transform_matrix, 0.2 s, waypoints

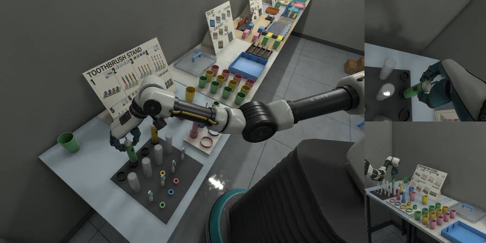R 707 -111 138, 0 0 -100, 87 49 0, 20, tips 15 29 124, 24 64 125, 6 65 125, -10 43 56, -22 42 51. Base. Camera 544 195 643, -2 -65 -76, -100 -6 8
matrix: -0.494 0.869 -0.001 0.707 0.869 0.494 0.000 -0.111 0.001 -0.001 -1.000 0.138; gripper: 0.020; thumb: 0.015 0.029 0.124; index: 0.024 0.064 0.125; middle: 0.006 0.065 0.125; ring: -0.010 0.043 0.056; little: -0.022 0.042 0.051
base: 0.000 0.000 0.000

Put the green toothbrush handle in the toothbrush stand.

matrix: -0.491 0.871 -0.001 0.695 0.871 0.491 0.001 -0.196 0.001 -0.001 -1.000 0.160; gripper: 0.006; thumb: 0.016 0.046 0.119; index: 0.022 0.056 0.123; middle: 0.006 0.057 0.122; little: -0.021 0.041 0.052
base: 0.000 0.000 -0.001
